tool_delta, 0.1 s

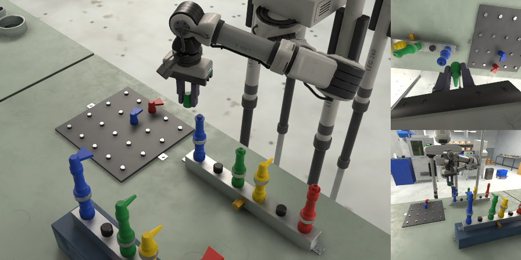R -17 749 932, 0 100 -1, -91 1 41, 24. Base. Camera 966, 0 67 74, 100 0 0

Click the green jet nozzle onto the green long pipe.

R516453486501500504477 B500500500
